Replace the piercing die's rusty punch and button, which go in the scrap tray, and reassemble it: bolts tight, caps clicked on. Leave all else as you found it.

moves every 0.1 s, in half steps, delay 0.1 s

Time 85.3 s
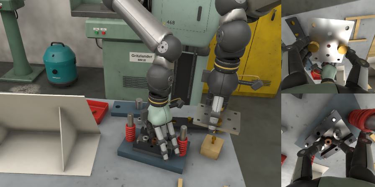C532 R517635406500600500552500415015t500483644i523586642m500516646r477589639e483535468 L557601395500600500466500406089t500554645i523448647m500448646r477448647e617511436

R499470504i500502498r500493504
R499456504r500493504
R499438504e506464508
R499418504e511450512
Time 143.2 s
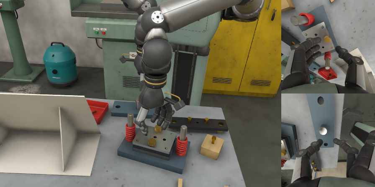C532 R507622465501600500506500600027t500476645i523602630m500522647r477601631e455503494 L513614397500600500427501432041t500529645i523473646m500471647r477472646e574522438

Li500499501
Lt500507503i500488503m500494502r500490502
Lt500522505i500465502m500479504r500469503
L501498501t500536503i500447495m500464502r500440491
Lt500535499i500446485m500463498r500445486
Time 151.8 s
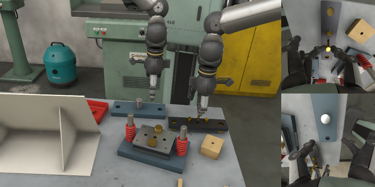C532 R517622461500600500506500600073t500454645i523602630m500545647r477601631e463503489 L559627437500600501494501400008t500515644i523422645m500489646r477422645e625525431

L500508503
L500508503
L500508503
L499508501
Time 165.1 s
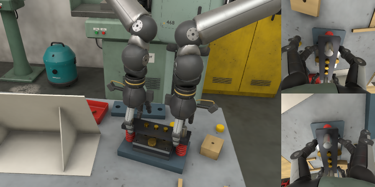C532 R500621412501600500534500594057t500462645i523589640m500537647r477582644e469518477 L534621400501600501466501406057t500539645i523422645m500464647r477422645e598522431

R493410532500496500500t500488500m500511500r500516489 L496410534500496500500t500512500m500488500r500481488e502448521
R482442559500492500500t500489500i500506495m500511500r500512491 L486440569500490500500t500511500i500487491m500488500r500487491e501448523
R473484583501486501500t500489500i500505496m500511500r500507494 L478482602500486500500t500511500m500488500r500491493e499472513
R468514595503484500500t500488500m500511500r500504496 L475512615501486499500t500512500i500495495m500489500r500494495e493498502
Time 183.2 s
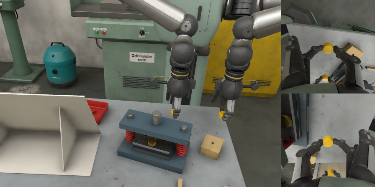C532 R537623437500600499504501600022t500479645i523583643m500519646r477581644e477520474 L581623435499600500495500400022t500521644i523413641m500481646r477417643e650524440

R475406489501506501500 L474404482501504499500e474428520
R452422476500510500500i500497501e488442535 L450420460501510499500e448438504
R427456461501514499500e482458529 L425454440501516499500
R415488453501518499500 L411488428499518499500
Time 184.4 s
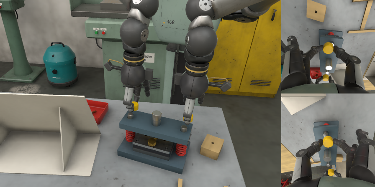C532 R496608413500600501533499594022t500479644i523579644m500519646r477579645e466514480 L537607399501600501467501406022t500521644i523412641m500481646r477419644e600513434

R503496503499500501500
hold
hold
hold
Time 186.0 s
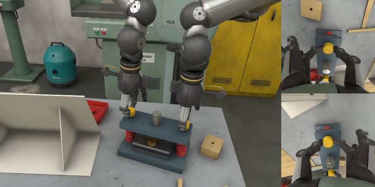C532 R496613413499600503534498594022t500479644i523579644m500519646r477579645e467517478 L537613399501600502466502406022t500521644i523412641m500481646r477419644e599517433

R500514503 L500514503
R500516503 L500514503
R500514503 L500512503
R500514503 L502514504
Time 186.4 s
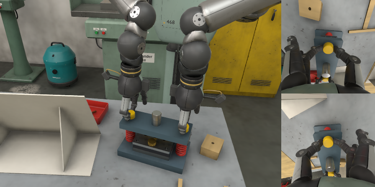C532 R496616414499600502534498594022t500479644i523579644m500519646r477579645e467519477 L537615399501600502466502406022t500521644i523412641m500481646r477419644e599518432

R500516503 L500518503
R500516503 L500518503
L499518504501500499500
L500516503
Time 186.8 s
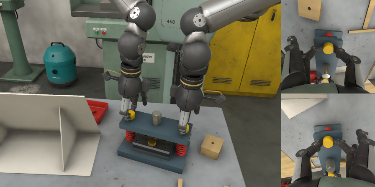C532 R496616413499600502534499594022t500479644i523579644m500519646r477579645e467519477 L537616399501600501466501406022t500521644i523412641m500482646r477419644e599519432

R500508503 L500510503
R500502503 L500502503
R500496503 L499498504
R499494504 L500494506
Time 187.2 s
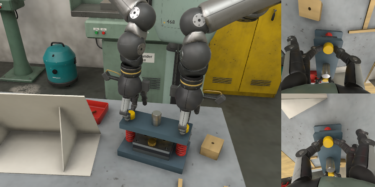C532 R496616413499600503534498594022t500479644i523579644m500519646r477579645e468519477 L537615399501600502466502406022t500521644i523412641m500482646r477419644e598518432

R499494504
hold
hold
R500496503t500515495m500477491 L499498504t500485495i500499500m500523491
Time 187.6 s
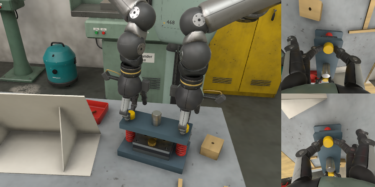C532 R496616413499600503534498594022t500479644i523579644m500519646r477579645e467519478 L538615399501600502466502406022t500522644i523412641m500482646r477419644e599518432

R500498503t500501500m500499500 L499500504t500499500m500501500
Rt500499500m500500499 Lt500501500m500499500
Rm500500499 Li500500501
Rt500500499m500500499 Lt500500499i500502501
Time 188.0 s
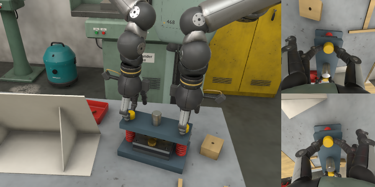C532 R496616413499600503534498594026t500477645i523579644m500521646r477579645e467519477 L537615399501600502466502406027t500524645i523412640m500480647r477419644e599518432

R499496504t500500499 L500496503i500501500m500499500
R499478504t500495500i500502499m500504500r500502499 L500478503t500504500i500499499m500495500r500499499
R500456506t500490500i500512494m500510500r500512493 L502456504t500509500i500494496m500489500r500489493
R497440516t500487500i500516490m500513500r500514492 L513438509t500514500i500488492m500488500r500487492
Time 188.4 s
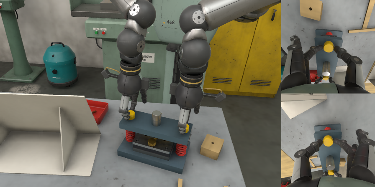C532 R495611414499600503534498594034t500473644i523583643m500525646r477582643e467516479 L537611399501600502466502406035t500527644i523416643m500475647r477417643e599516433

R493436529499500499500t500487500i500515490m500512500r500514492e489460527 L525434517t500514501i500482487m500488500r500487491e525460517
R487444547t500488500i500512491m500511500r500511493 L541444526499500501500t500513501i500486489m500489500r500488491
R481456563499500499500t500489500m500509500r500510492 L553456534497500500500t500510500i500492494m500490500r500491493
R480468560497500497500t500493500i500506496 L551468533497500500500t500506500i500496497m500493500r500493495
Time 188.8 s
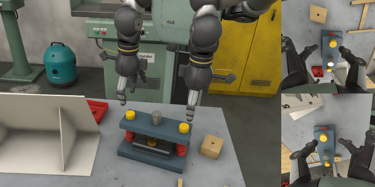C532 R493599423500600501534499594062t500459644i523599632m500539647r477598633e460508487 L546599404501600501466501406063t500542645i523402634m500461647r477401632e610508437

R484478545m500504500 L539476525499500501500t500503500i500496496
R491488525500500500500m500502500r500503498 L522488514t500501500i500497497
R498496509 Li500496496
Li500496496r500499499
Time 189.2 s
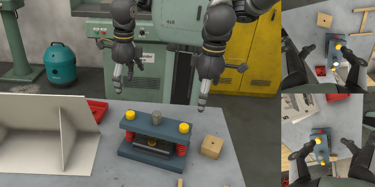C532 R491596429500600500534500594069t500456644i523602629m500543646r477603629e454506493 L551596407500600500466500406069t500544645i523401633m500458647r477399630e617506438

hold
hold
hold
hold
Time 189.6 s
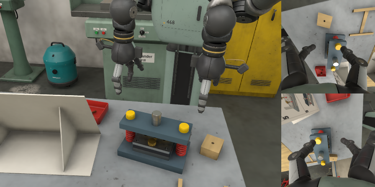C532 R490596428500600500534500594069t500456644i523602629m500543646r477603629e454506492 L551596407500600500466500406069t500544645i523402633m500458647r477399630e617506438

Li500496496
hold
hold
L500498503
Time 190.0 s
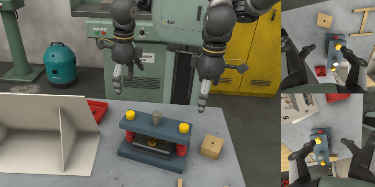C532 R490596428500600500534500594069t500456644i523602629m500543646r477603629e454506492 L551596407500600500466500406069t500544645i523402633m500458647r477399630e617506438

Li500496496
hold
hold
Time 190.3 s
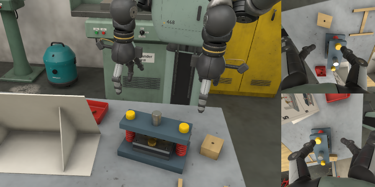C532 R490596428500600500534500594069t500456644i523602629m500543646r477603629e454506492 L551596407500600500466500406069t500544645i523402633m500458647r477399630e617506438

hold
Li500496496
hold
hold
hold
Li500496496
hold
hold
hold
Li500496496
hold
hold
hold
Li500496497
hold
hold
Li500496496
hold
Li500496497
Li500498498
Li500497497
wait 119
done
